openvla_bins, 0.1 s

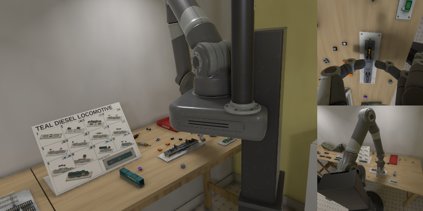R 156 135 1269, 10 95 30, 62 18 -76, 23, tips 0 -24 158, 30 121 160, 0 22 161, -30 120 161. Base. Camera 596, -9 -95 -29

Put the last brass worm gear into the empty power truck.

128 126 127 128 128 128 39 128 128 128 128 129 127 128 128 128 128 128 128 128 128 128
